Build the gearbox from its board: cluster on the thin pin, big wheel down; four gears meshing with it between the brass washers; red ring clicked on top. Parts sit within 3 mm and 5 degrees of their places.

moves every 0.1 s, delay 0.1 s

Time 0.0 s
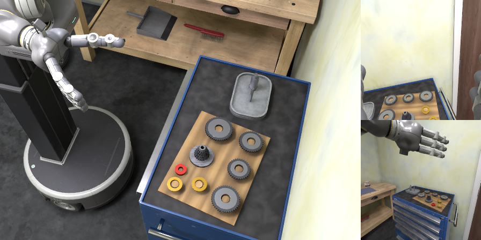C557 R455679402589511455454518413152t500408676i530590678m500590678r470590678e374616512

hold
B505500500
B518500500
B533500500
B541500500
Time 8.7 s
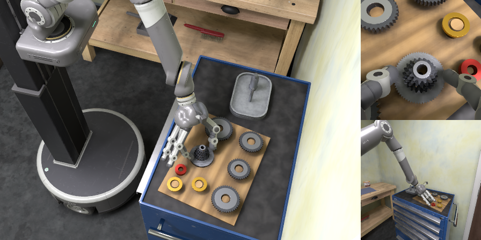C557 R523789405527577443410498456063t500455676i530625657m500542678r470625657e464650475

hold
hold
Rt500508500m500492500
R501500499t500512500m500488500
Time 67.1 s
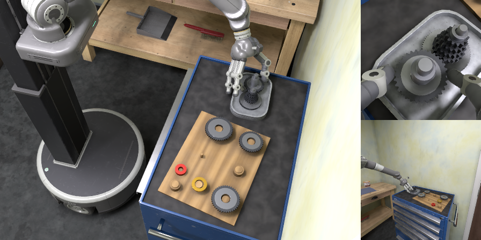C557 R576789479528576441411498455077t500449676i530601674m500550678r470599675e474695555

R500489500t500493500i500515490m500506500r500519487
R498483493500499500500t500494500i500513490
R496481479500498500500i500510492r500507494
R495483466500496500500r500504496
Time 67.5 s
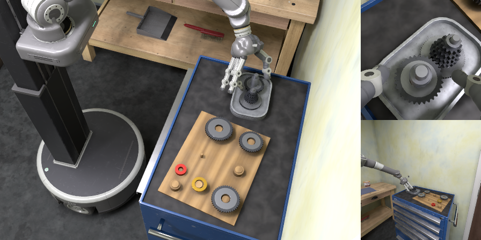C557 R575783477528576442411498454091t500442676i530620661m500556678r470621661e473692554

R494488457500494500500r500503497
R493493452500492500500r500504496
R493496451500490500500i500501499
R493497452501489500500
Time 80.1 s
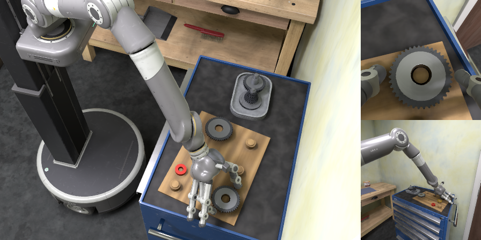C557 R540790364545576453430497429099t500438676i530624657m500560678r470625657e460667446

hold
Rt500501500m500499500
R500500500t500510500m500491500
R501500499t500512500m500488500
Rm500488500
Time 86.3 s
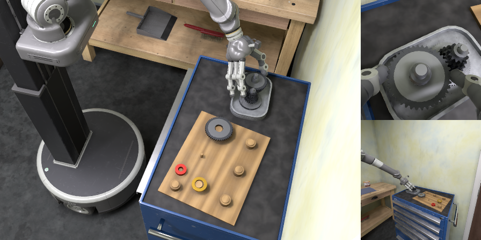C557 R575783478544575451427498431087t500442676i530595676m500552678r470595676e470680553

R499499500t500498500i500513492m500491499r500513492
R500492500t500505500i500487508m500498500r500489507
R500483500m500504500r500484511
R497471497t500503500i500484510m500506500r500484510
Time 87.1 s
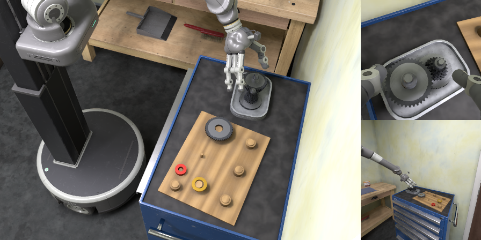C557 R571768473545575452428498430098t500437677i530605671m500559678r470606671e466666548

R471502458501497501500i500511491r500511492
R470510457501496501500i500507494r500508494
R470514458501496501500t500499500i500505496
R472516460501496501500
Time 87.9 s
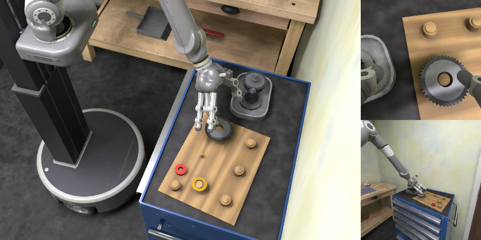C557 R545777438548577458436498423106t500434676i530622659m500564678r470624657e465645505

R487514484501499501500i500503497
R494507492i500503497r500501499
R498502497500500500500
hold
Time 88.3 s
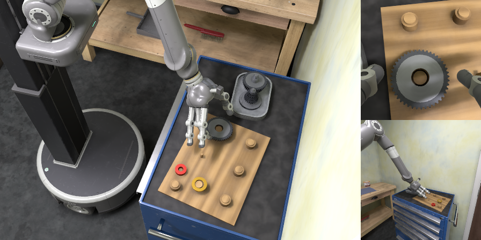C557 R539783429548578459437498422106t500434676i530624657m500564678r470624657e465646494

hold
R500508501
R499516501
R500517501
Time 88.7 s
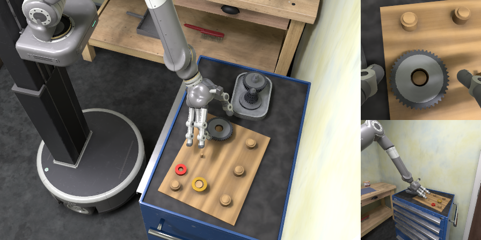C557 R539784430548577459437498422106t500434676i530624657m500564678r470625657e466647493

R500512501
R499506500
hold
hold
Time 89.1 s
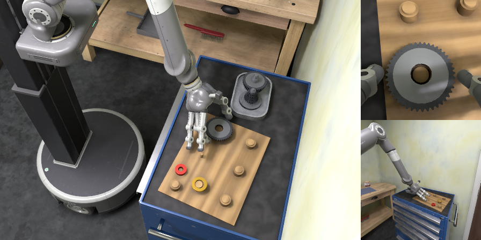C557 R539790430548577459437498422106t500434676i530624657m500564678r470625657e469651492

hold
Rt500508500m500492500
R501500499t500512500m500488500
Rm500488500
Rt500499500m500499500
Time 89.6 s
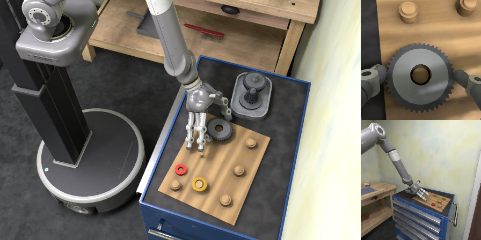C557 R539790430548577459437498422093t500441676i530624657m500557678r470625657e469651492

Rt500503500i500497503m500486499r500497503
Rt500514500i500493506m500472497r500493506
Rt500523499m500462494r500493506
Rt500523498i500492506m500465494r500492506
Rt500528497i500492506m500462493r500492506
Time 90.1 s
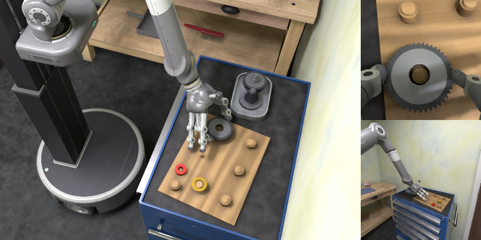C557 R539790429548577459437498422090t500440676i530618662m500553678r470619662e469651492

Ri500492506r500492506
Rt500527497i500492505r500492505
Rt500526497i500492505m500461492r500492505
Ri500492505r500492505
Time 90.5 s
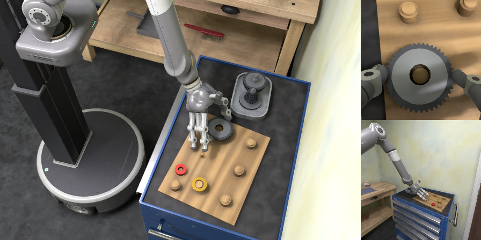C557 R539790430548577459437498422090t500441676i530608669m500554678r470609669e469651492

R500499500i500492505r500492505
R500498500
R500495500
R500492500
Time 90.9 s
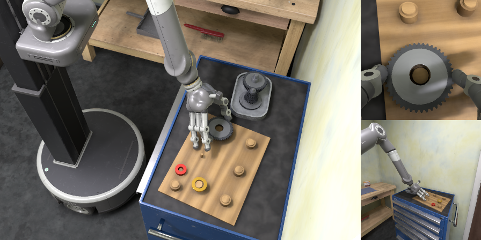C557 R539790430548578459437498422090t500441676i530600674m500554678r470600674e469651492

R500488500
R500485500
R500481502
R504475508
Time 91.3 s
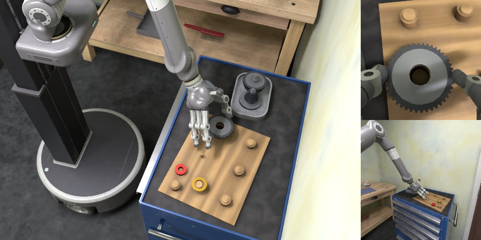C557 R539785429548577459437498422090t500441676i530600675m500554678r470600675e467648493

R510471516
R519473527500501500500
R524478535
R527482539499502500500
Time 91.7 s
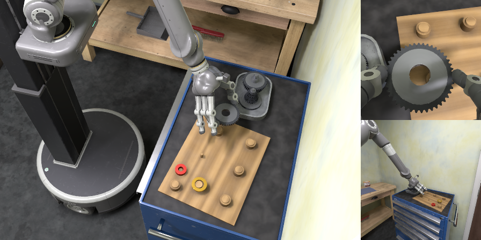C557 R545774438548578459437498422090t500441676i530600675m500554678r470600675e463643502

R528485539
R529489540500502500500
R528491539500503500500
R528494540499503499500
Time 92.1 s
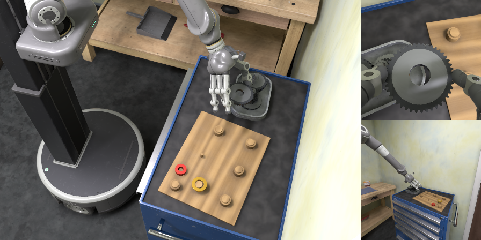C557 R558768455546578458434498425089t500441676i530600675m500554678r470600675e464648524

R528496541499502499500e503526538
R527498539e503525530
R525500534500501500500e504526525
R518504526500501500500e504521517
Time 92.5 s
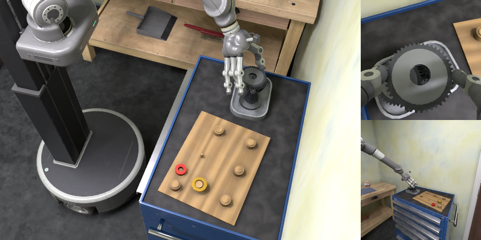C557 R571768473545578456432498427089t500441676i530600675m500554678r470600675e466660541

R510506516e504514510
R503503505e502506504
R500500500500500499500e501501500
R499498500e500499499
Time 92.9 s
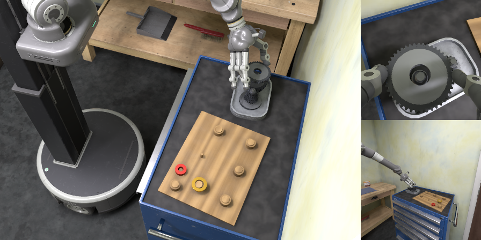C557 R575770478544578455431498427089t500441676i530600675m500554678r470600675e467667547

Re500499499
hold
R499499500
R498503499
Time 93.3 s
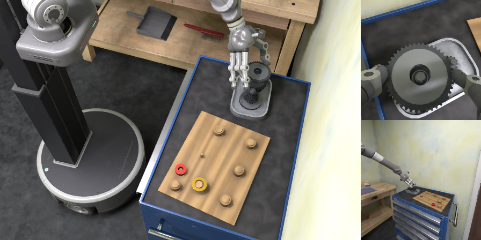C557 R575770479545578455431498427089t500441676i530600675m500554678r470600675e467667547

R498509500
R498512500
R499513500
R499514500
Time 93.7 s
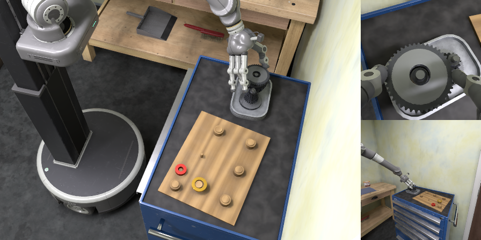C557 R575775479545577455431498427089t500441676i530600675m500554678r470600675e468669547

R499513500
R499507500
hold
hold
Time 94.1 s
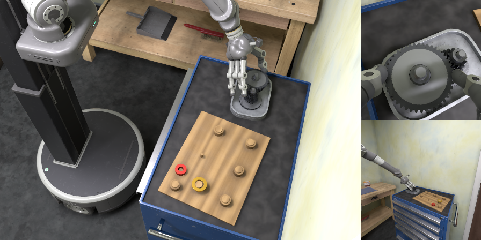C557 R575780478545577455431498427089t500441676i530600675m500554678r470600675e470672547

hold
hold
R500500500t500513500m500480498
R499501500t500501500m500499500
R499500500t500498500m500501500
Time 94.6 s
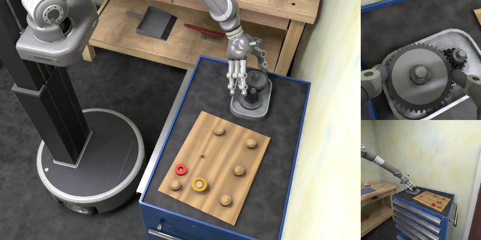C557 R575780478545577455431498427090t500441676i530600675m500555678r470600675e470673547

R499498500t500497500m500502500
R499491500t500497500m500503500
R499485500t500495500i500507496m500506500r500507496
R499489500i500514491r500514491
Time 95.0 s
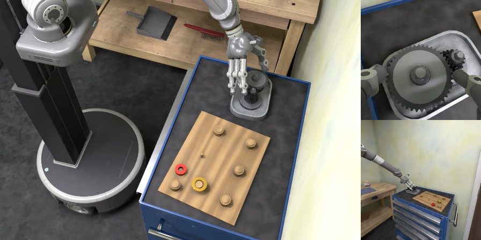C557 R575778479545577455431498427096t500438676i530600675m500558678r470600675e470672547

Rt500498500i500519487r500518487
Ri500517488r500516488
Rt500501500i500512491r500512491
Rr500507494
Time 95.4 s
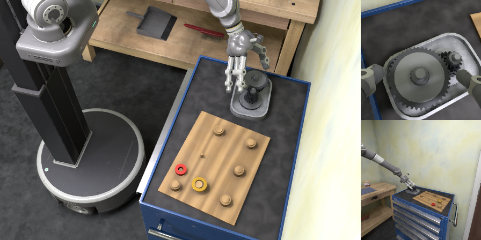C557 R575776479545577455431498427104t500435676i530620661m500562678r470619662e469670547

R499496498i500503497m500493500r500504497
R498489495t500508500m500488500
R494483487t500511500m500488500
R486481474t500510500m500488500
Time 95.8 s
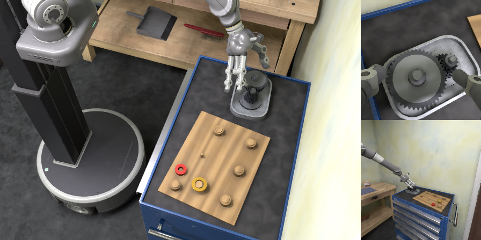C557 R574773477545577455431498427092t500439676i530621660m500554678r470623659e468668547

R480485462501500501500t500507500m500489500
R478491457t500506500m500495500
R478496455501501501500t500506500i500504496m500495500
R477500455t500501500
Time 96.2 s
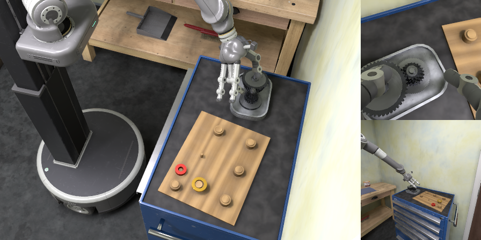C557 R565767460544578456431498427073t500448676i530621661m500544678r470624658e466657536

R477502455501500501500t500507499i500502498m500485498r500499501
R477503455502500501500t500505500i500504496m500499500r500501499
R477504455502501501500t500505500
R476505455502501501500t500504500
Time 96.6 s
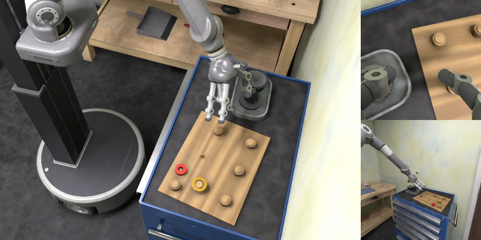C557 R554768440543580457431499428060t500453676i530619662m500537678r470623658e466649518

R477506456502500501500r500502498
R477507455502500501500
R477507455502501501500
R477508456502501501500
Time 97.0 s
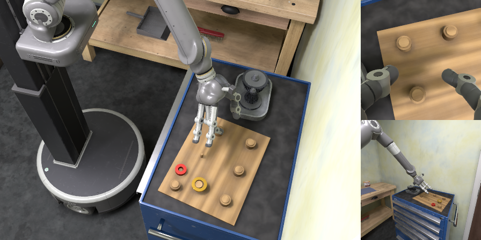C557 R544772420541581459430499429062t500456676i530619662m500541678r470623659e464644497

R477509456502500501500
R477509455502500501500
R477509456
R477511457501500501500
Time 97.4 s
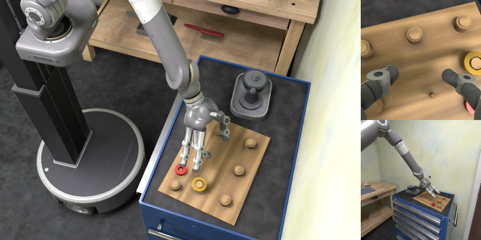C557 R533776401540583461430500429061t500456676i530619662m500541678r470623659e458644475

R478511457501500501500
R479511458
R481511464
R486509474
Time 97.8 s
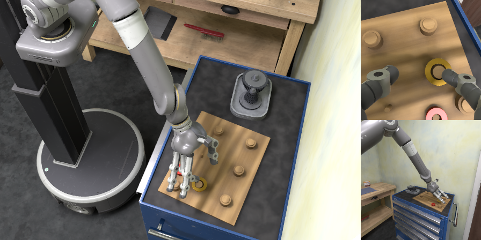C557 R523781382539584461430500429061t500456676i530619662m500541678r470623659e451648457

R491506485
R496502494
hold
hold
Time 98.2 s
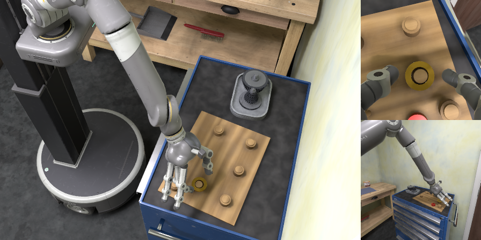C557 R520783376539584462430500429061t500456676i530619662m500541678r470623659e447650449

hold
hold
R500509501501501500500
R500517501
R500517501
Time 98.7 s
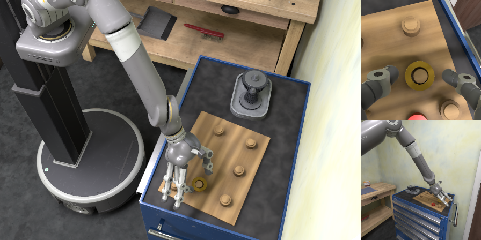C557 R520784377539584462429500429061t500456676i530619662m500541678r470623659e448651449

R500512500
R500506500
hold
R500500501
